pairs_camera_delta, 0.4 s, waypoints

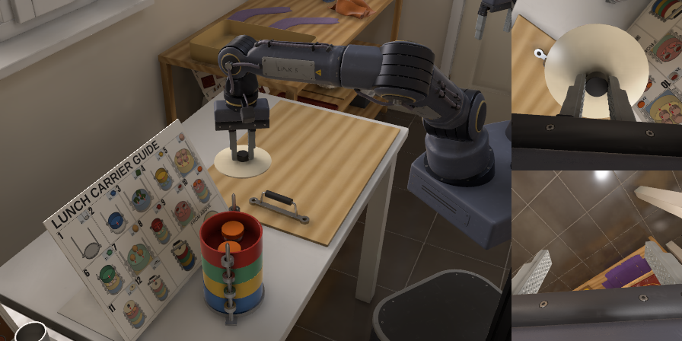R 717 -420 1691, 1 82 58, -88 28 -39, 110. L -28 -37 1209, 1 81 58, -100 5 -6, 25. Base. Camera 918, -1 -82 -58

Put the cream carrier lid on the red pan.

R: position x=+0 y=+0 z=+0 | L: position x=-21 y=+81 z=-138 rotation rx=+0.0 ry=-0.4 rz=-0.3 grip=-10 | base forward=+0 left=+0 turn_left=+0.0
